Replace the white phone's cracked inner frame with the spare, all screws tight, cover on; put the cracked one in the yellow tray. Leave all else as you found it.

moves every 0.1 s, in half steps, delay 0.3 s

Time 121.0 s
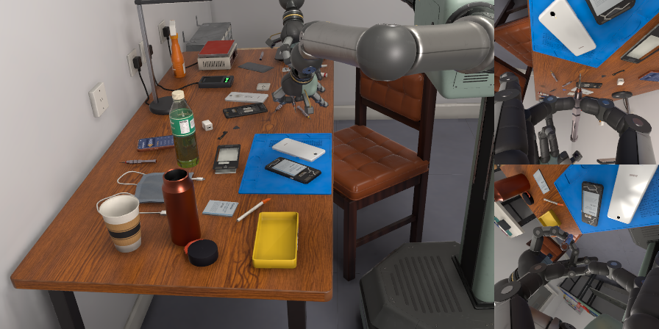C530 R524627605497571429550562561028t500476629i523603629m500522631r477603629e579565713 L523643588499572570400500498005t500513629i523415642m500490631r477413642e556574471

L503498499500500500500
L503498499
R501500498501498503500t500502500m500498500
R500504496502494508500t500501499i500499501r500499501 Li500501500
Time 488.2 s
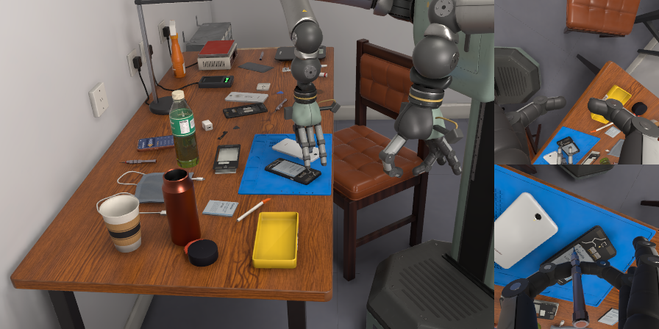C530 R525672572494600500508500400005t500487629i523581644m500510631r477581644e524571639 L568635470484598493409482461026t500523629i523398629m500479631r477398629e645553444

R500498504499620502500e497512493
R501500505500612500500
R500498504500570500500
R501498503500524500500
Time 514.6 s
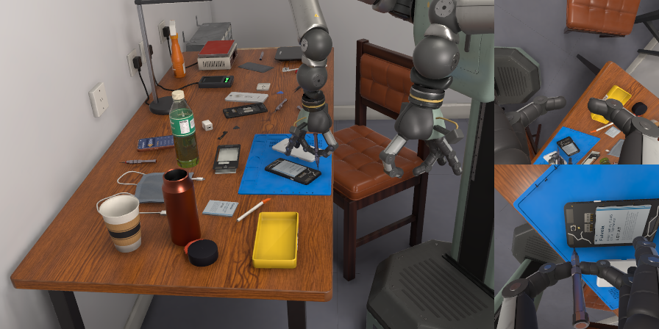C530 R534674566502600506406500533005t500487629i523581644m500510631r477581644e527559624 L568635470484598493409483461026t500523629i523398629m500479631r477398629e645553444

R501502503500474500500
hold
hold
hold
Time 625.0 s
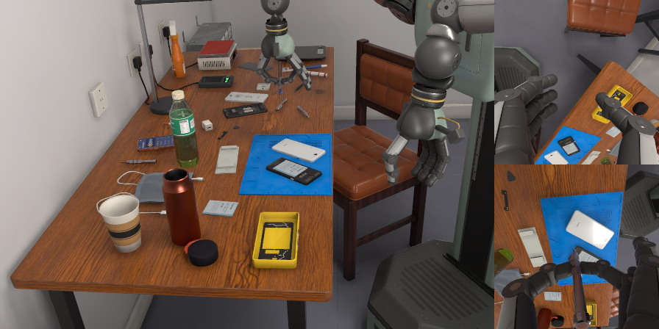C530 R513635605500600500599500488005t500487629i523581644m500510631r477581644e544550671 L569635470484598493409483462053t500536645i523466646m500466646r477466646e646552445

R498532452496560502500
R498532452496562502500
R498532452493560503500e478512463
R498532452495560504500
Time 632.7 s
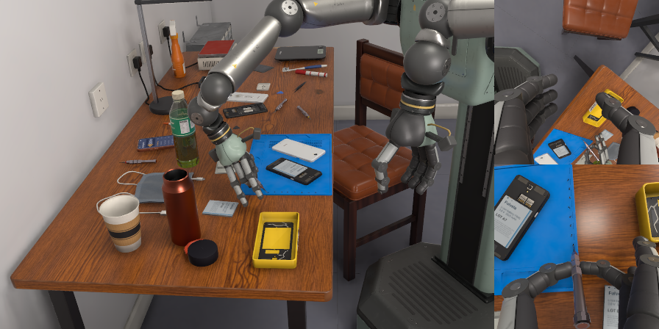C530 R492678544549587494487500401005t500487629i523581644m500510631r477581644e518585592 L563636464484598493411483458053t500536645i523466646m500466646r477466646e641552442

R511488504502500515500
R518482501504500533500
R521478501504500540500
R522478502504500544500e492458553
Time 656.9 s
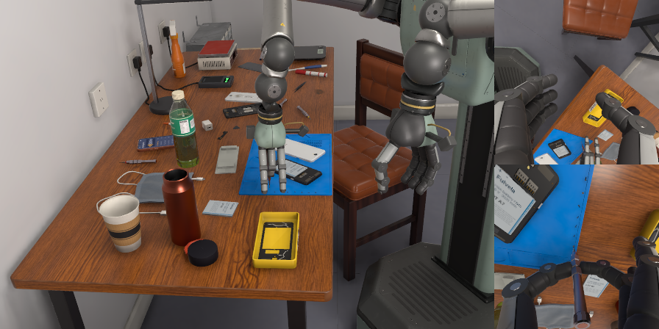C530 R501671545491600498524500403005t500487629i523581644m500510631r477581644e516565612 L563636464484598493411483459053t500536645i523466646m500466646r477466646e641552442

R503492541498398499500e497496552
R503492539500398500500e495506551
R502492540500400500500e497506545
R501494545500400500500e499508546
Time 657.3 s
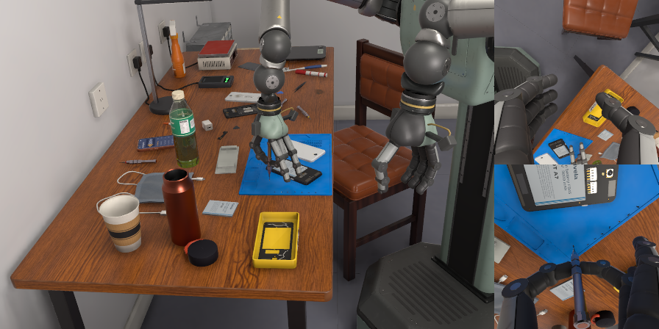C530 R502669553495600492583499445005t500487629i523581644m500510631r477581644e516562623 L563635465484598493411483459053t500536645i523466646m500466646r477466646e641552442

R499502572498400499500
R499512595498398499500
R501514580500398500500e501522561
R501512549500406500500e494536534
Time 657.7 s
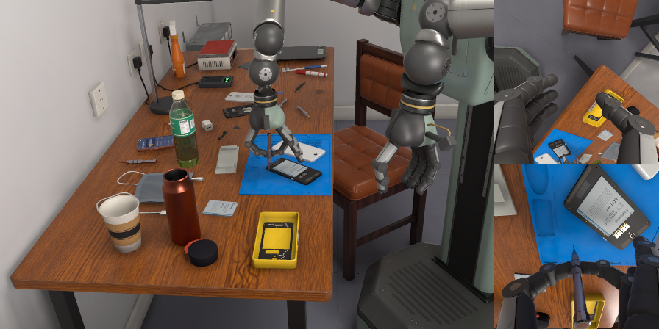C530 R502669567503600491597500526005t500487629i523581644m500510631r477581644e516563636 L563636464484598493411483458053t500536645i523466646m500466646r477466646e641552442

R499506521500442500500e494528510
R500502504500478500500
hold
hold
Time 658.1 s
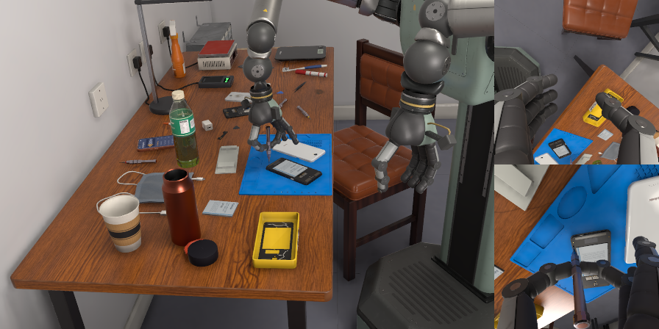C530 R502671576507600493570500571005t500487629i523581644m500510631r477581644e516568645 L563635465484598493411483459053t500536645i523466646m500466646r477466646e641552442

hold
hold
R501498498
hold
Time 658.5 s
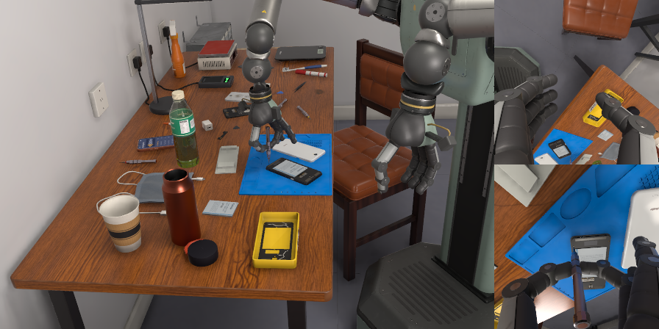C530 R502672576507600494568500573005t500487629i523581644m500510631r477581644e516568645 L563635465484598493411483459053t500536645i523466646m500466646r477466646e641552442

hold
hold
hold
hold
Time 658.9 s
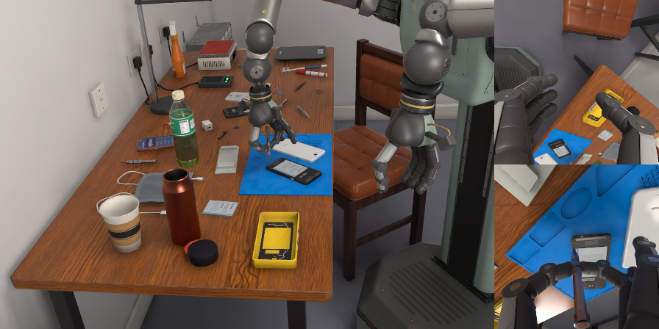C530 R502672575507600494568500573005t500487629i523581644m500510631r477581644e516568645 L563636465484598493411483459053t500536645i523466646m500466646r477466646e641552442

hold
R496502507
R491506511
R495508509
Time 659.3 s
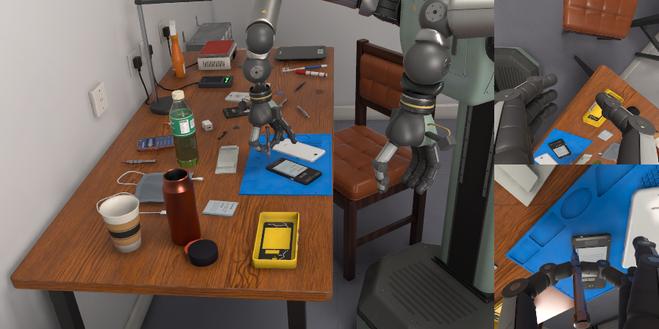C530 R502672575507600494568500573005t500487629i523581644m500510631r477581644e516568645 L563636465484598493411483459053t500536645i523466646m500466646r477466646e641552442

R502504501
R505500499
R507500497
R507500497
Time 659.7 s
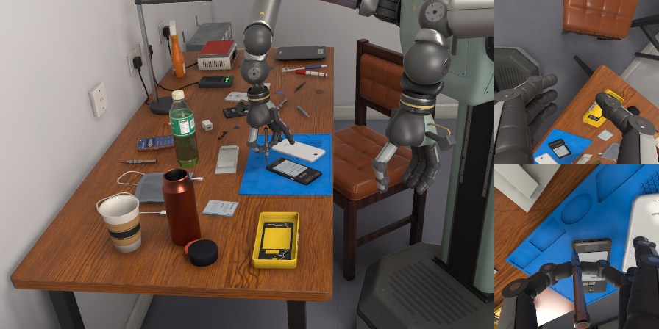C530 R500673577507600494569500573005t500487629i523581644m500510631r477581644e516569645 L563636465484598493411483459053t500536645i523466646m500466646r477466646e641552442

R507498497
R505498499
R504498498
R504498498
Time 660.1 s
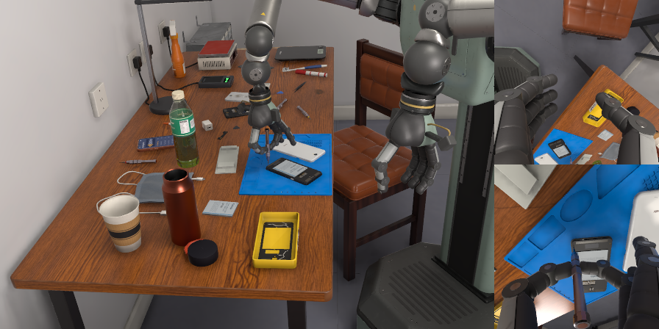C530 R501673576507600494568500573005t500487629i523581644m500510631r477581644e515569645 L563636465484598493411483459053t500536645i523466646m500466646r477466646e641552442

R504498498
hold
hold
R501498503
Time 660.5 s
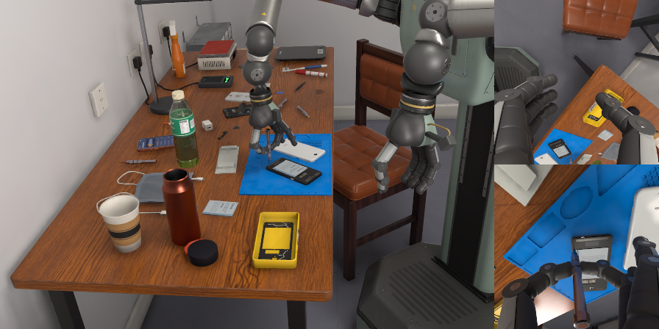C530 R502673575507600494569500573005t500487629i523581644m500510631r477581644e515569644 L563636465484598493411483459053t500536645i523466646m500466646r477466646e641552442

R500498504
hold
R500500504
hold
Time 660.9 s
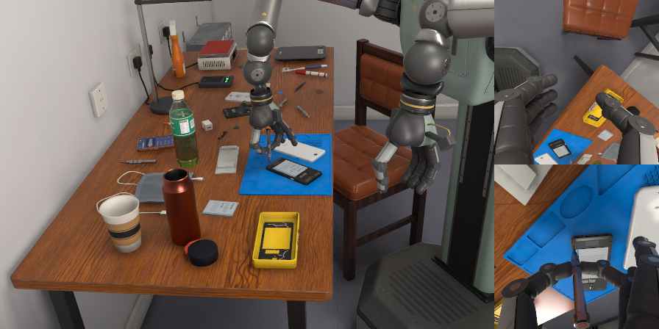C530 R502673575507600494568500573005t500487629i523581644m500510631r477581644e515569644 L563636465484598493411483459053t500536645i523466646m500466646r477466646e641552442

hold
hold
hold
R502494501
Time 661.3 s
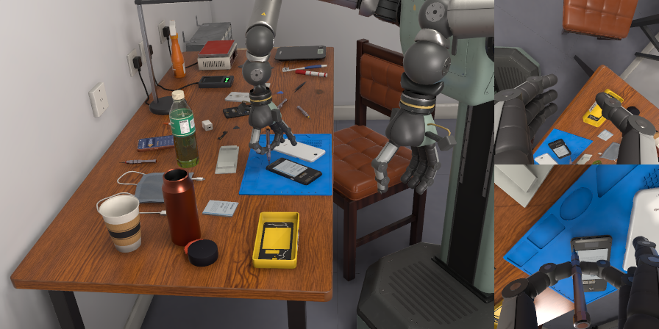C530 R502673576507600494568500573005t500487629i523581644m500510631r477581644e515569645 L563636465484598493411483459053t500536645i523466646m500466646r477466646e641552442

R502492501499492502500
R499492502499454502500
R498496503500414500500e495500476
R497496501500396500500
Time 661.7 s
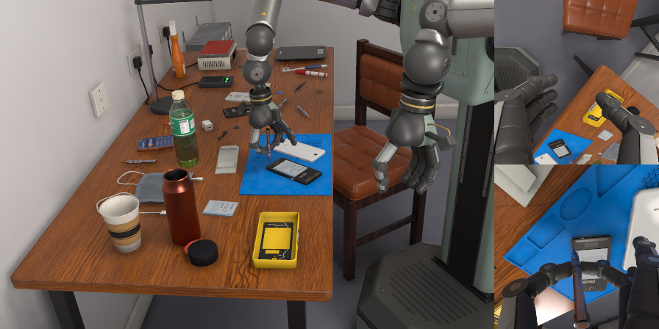C530 R502673576507600494567500574005t500487629i523581644m500510631r477581644e515569645 L563636465484598493411483459053t500536645i523466646m500466646r477466646e641552442

R497496501500392500500e496496467
R497496501500392500500e496498467
R498498499500390500500
R497498501500390500500
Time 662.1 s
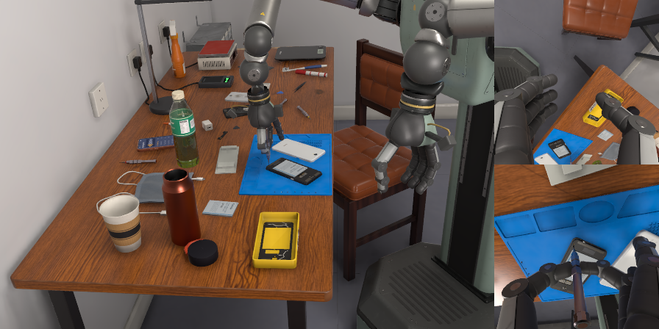C530 R501672576509600500502500600005t500487629i523581644m500510631r477581644e515567640 L563636465484598493411483459053t500536645i523466646m500466646r477466646e641552442

R498498499498390499500e499496478
R499496497498392499500
R498498499500400500500
R498498499499436502500
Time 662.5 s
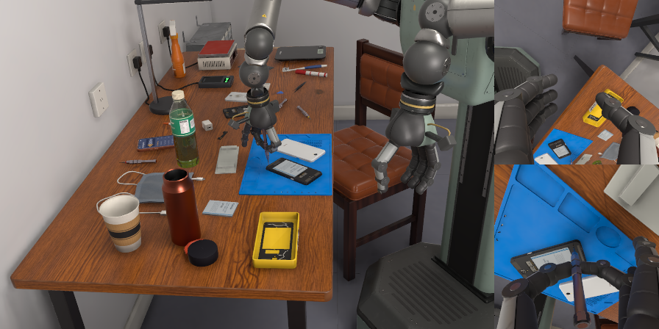C530 R500672576506600507428500569005t500487629i523581644m500510631r477581644e515565634 L563636464484598493411483459053t500536645i523466646m500466646r477466646e641552442

R502500501500478500500
hold
R501498503500500500500
hold
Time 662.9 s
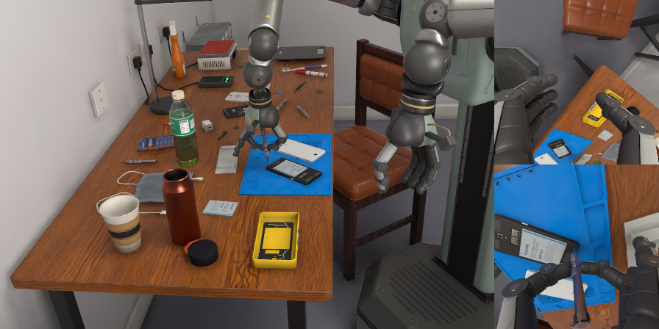C530 R499672575503600509404500528005t500487629i523581644m500510631r477581644e515563631 L563636465484598493411483459053t500536645i523466646m500466646r477466646e641552442

hold
hold
hold
hold
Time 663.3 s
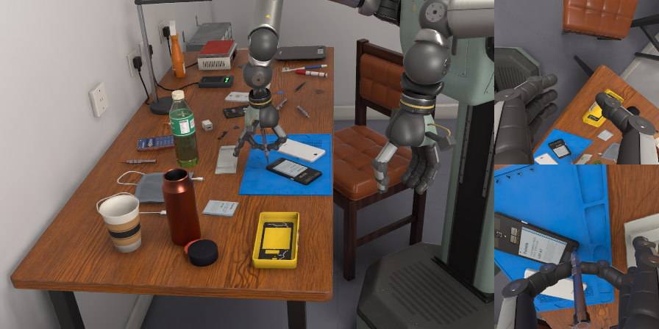C530 R499672575503600509404500528005t500487629i523581644m500510631r477581644e515563631 L563636465484598493411483459053t500536645i523466646m500466646r477466646e641552442

hold
hold
hold
hold
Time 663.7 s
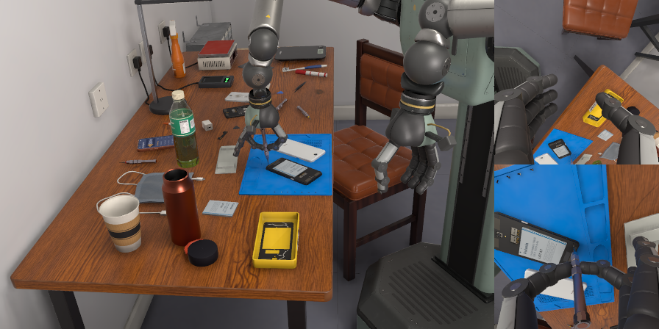C530 R499672575503600509404500528005t500487629i523581644m500510631r477581644e515563631 L563636465484598493411483459053t500536645i523466646m500466646r477466646e641552442

hold
hold
hold
hold
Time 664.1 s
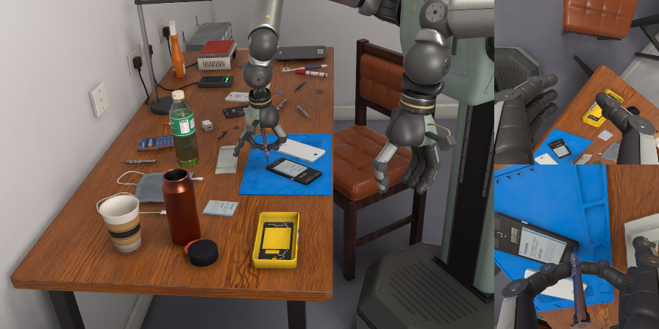C530 R499672575503600509404500528005t500487629i523581644m500510631r477581644e515563631 L563636465484598493411483459053t500536645i523466646m500466646r477466646e641552442

hold
hold
hold
hold
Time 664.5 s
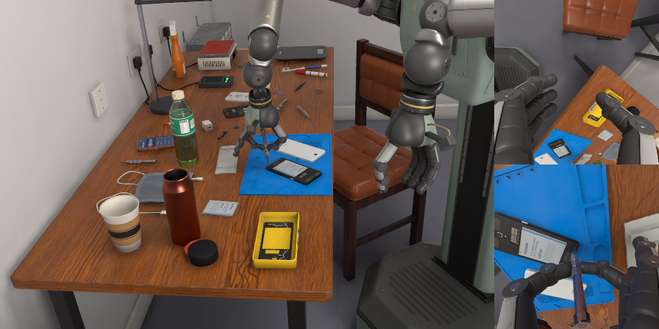C530 R499672575503600509404500528005t500487629i523581644m500510631r477581644e515563631 L563636465484598493411483459053t500536645i523466646m500466646r477466646e641552442

hold
hold
hold
hold
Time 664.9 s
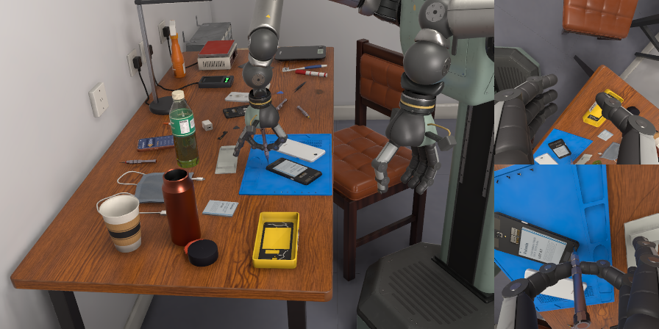C530 R499672575503600509404500528005t500487629i523581644m500510631r477581644e515563631 L563636465484598493411483459053t500536645i523466646m500466646r477466646e641552442

hold
hold
hold
hold
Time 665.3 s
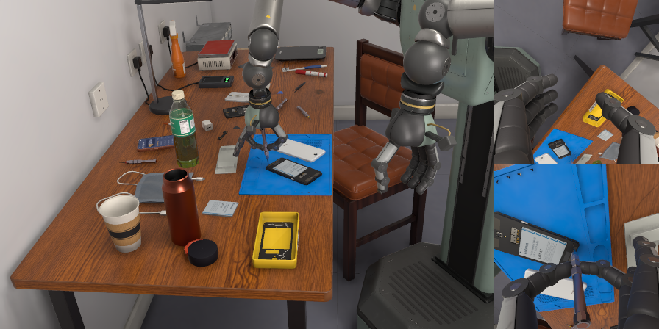C530 R499672575503600509404500528005t500487629i523581644m500510631r477581644e515563631 L563636465484598493411483459053t500536645i523466646m500466646r477466646e641552442

hold
hold
hold
hold
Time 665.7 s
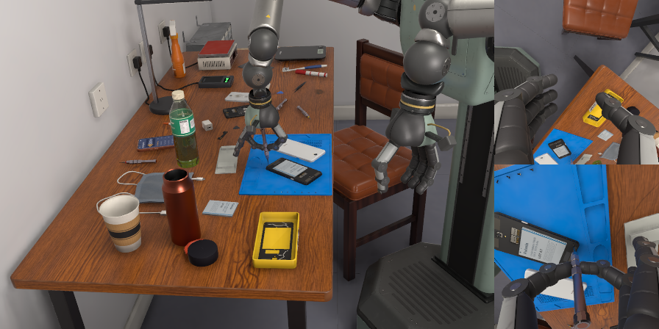C530 R499672575503600509404500528005t500487629i523581644m500510631r477581644e515563631 L563636465484598493411483459053t500536645i523466646m500466646r477466646e641552442

Rt500521484m500467467
hold
hold
hold
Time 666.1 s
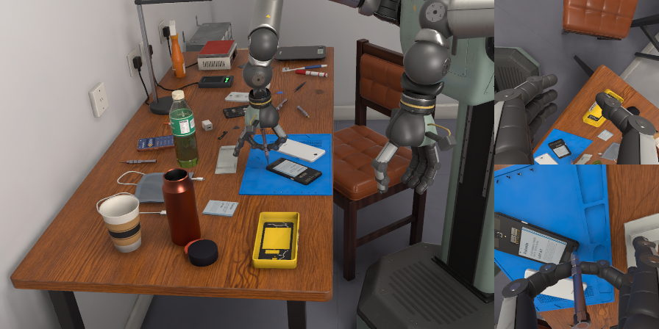C530 R499672575503600509404500528005t500487629i523581644m500510631r477581644e515563631 L563636465484598493411483459053t500536645i523466646m500466646r477466646e641552442

hold
hold
hold
hold
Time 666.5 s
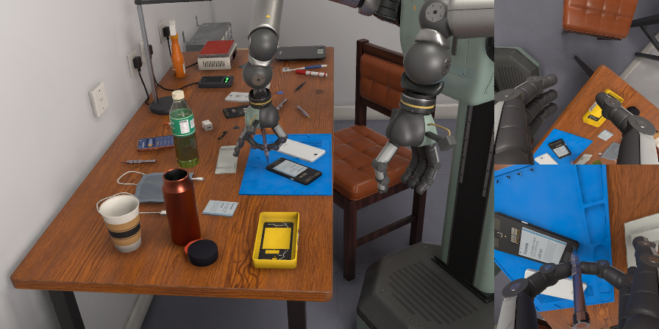C530 R499672575503600509404500528005t500487629i523581644m500510631r477581644e515563631 L563636465484598493411483459053t500536645i523466646m500466646r477466646e641552442

hold
hold
hold
hold
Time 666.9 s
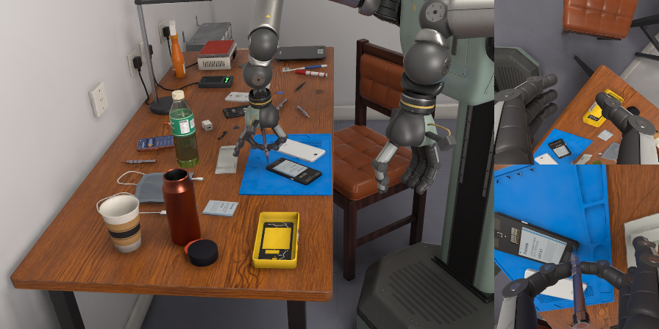C530 R499672575503600509404500528005t500487629i523581644m500510631r477581644e515563631 L563636465484598493411483459053t500536645i523466646m500466646r477466646e641552442

hold
hold
hold
hold
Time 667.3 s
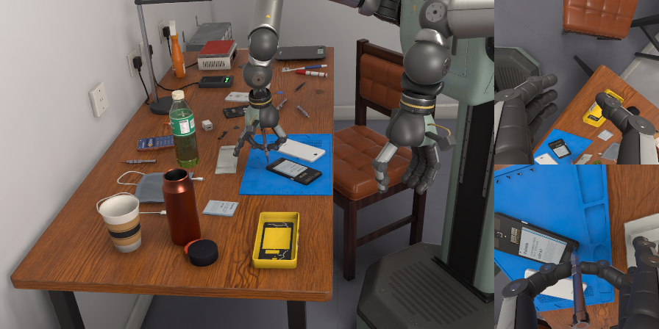C530 R499672575503600509404500528005t500487629i523581644m500510631r477581644e515563631 L563636465484598493411483459053t500536645i523466646m500466646r477466646e641552442

hold
hold
hold
hold
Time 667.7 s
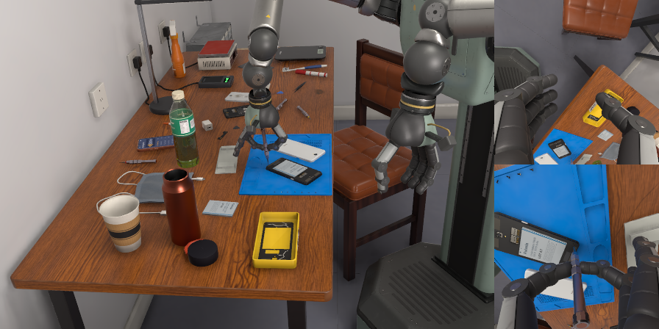C530 R499672575503600509404500528005t500487629i523581644m500510631r477581644e515563631 L563636465484598493411483459053t500536645i523466646m500466646r477466646e641552442

hold
hold
hold
hold
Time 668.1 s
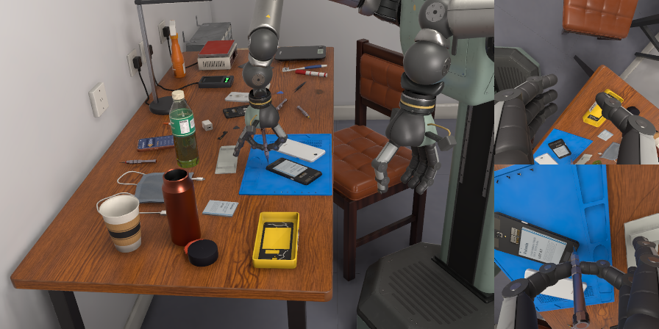C530 R499672575503600509404500528005t500487629i523581644m500510631r477581644e515563631 L563636465484598493411483459053t500536645i523466646m500466646r477466646e641552442

hold
hold
hold
hold
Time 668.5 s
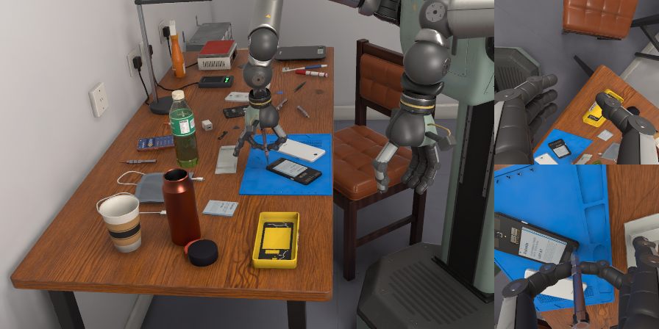C530 R499672575503600509404500528005t500487629i523581644m500510631r477581644e515563631 L563636465484598493411483459053t500536645i523466646m500466646r477466646e641552442

hold
hold
R507502497
R509504493497500501500
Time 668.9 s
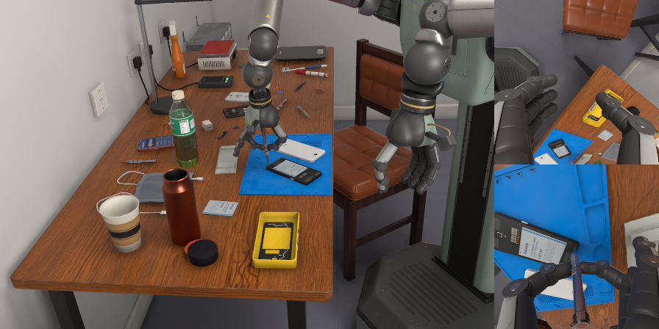C530 R499672575503600509404500528005t500487629i523581644m500510631r477581644e515563631 L563636465484598493411483459053t500536645i523466646m500466646r477466646e641552442

R505504496
R502502501
R501502503
R500500504
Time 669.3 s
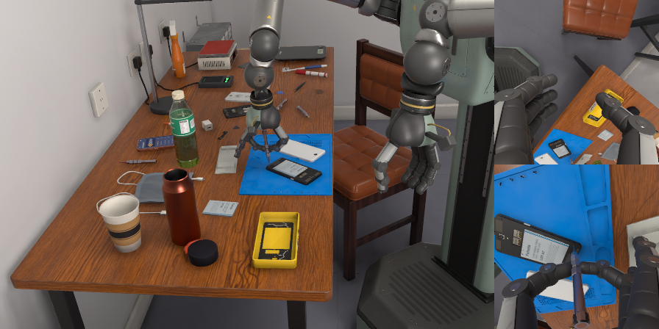C530 R500673574502600508404500528005t500487629i523581644m500510631r477581644e515564631 L563636465484598493411483459053t500536645i523466646m500466646r477466646e641552442

R497500505
hold
R498500503
R498498503
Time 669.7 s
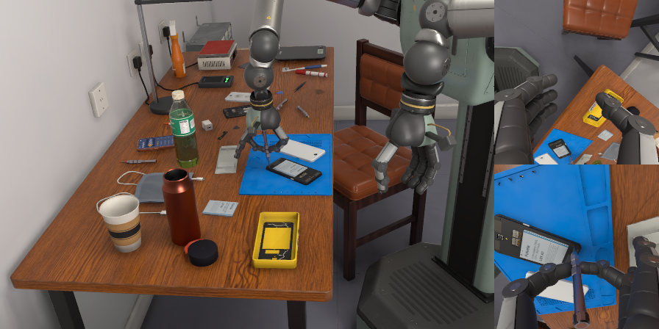C530 R500673575502600508404500528005t500487629i523581644m500510631r477581644e515564632 L563636465484598493411483459053t500536645i523466646m500466646r477466646e641552442

R500498504
R500498504
hold
hold
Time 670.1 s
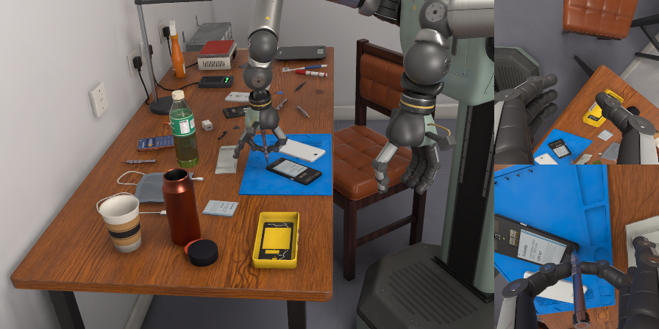C530 R499673575502600508404500528005t500487629i523581644m500510631r477581644e515564632 L563636465484598493411483459053t500536645i523466646m500466646r477466646e641552442

hold
R503498499
hold
R503498499
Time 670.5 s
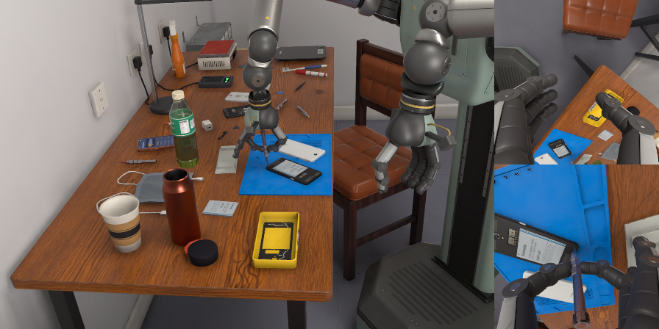C530 R499673576502600508404500528005t500487629i523581644m500510631r477581644e515564632 L563636465484598493411483459053t500536645i523466646m500466646r477466646e641552442

R504498500
hold
hold
hold
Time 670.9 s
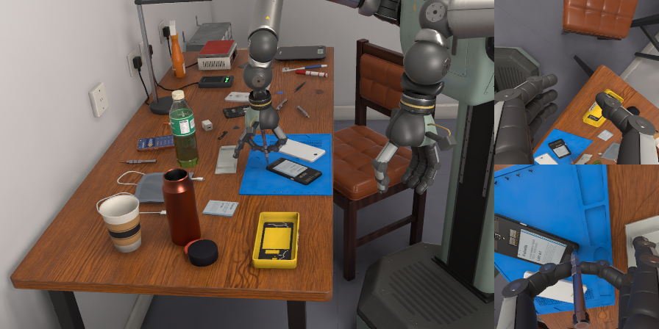C530 R499673575502600508404500528005t500487629i523581644m500510631r477581644e515564632 L563636465484598493411483459053t500536645i523466646m500466646r477466646e641552442

hold
hold
hold
hold
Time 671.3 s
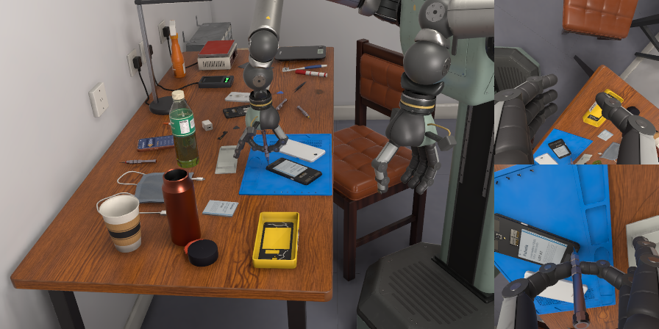C530 R500673575502600508404500528005t500487629i523581644m500510631r477581644e515564632 L563636465484598493411483459053t500536645i523466646m500466646r477466646e641552442

R503498499
hold
R502498501
R501498503
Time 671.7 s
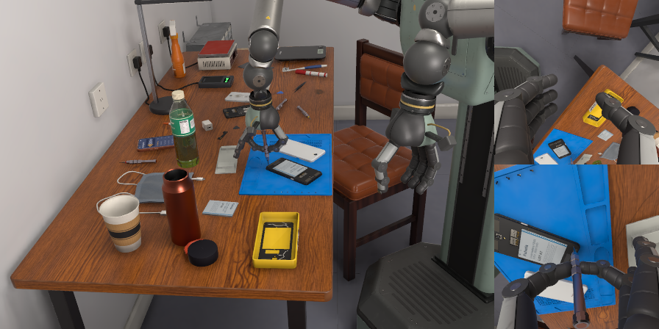C530 R500673575502600508404500528005t500487629i523581644m500510631r477581644e515564632 L563636465484598493411483459053t500536645i523466646m500466646r477466646e641552442

R500498504
R498498503
R498498503
hold
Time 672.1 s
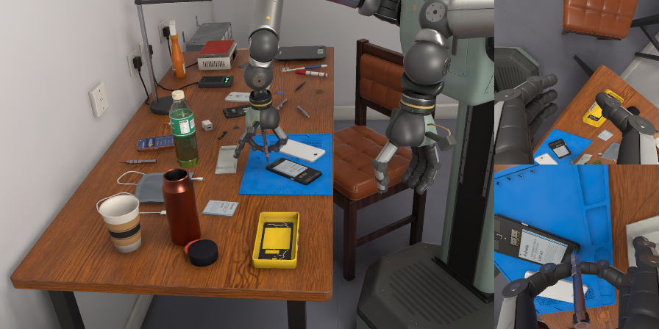C530 R500673575502600508404500528005t500487629i523581644m500510631r477581644e515564632 L563636465484598493411483459053t500536645i523466646m500466646r477466646e641552442

R501498503
hold
hold
hold
